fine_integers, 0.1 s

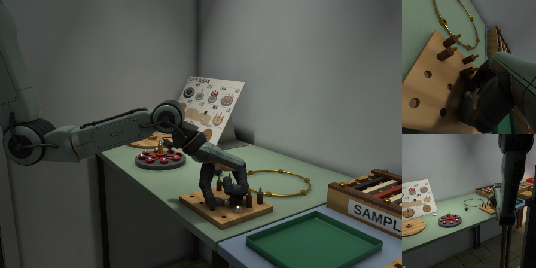R 507 -385 17, -8 -33 -94, 95 -32 3, 5, tips 22 37 129, 25 70 130, 8 52 87, -13 49 77. Base. Camera -20 -947 380, 60 77 -23, 79 -62 1
50688,-38476,1684,23462,16819,-3848,529,2236,3662,12855,2451,6993,13024,818,5211,8667,-1333,4865,7692,0,0,0

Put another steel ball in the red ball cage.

50685,-38477,2681,23457,16820,-3854,0,2284,4107,12707,2528,6641,12855,817,5209,8286,-1333,4864,7361,1,0,3
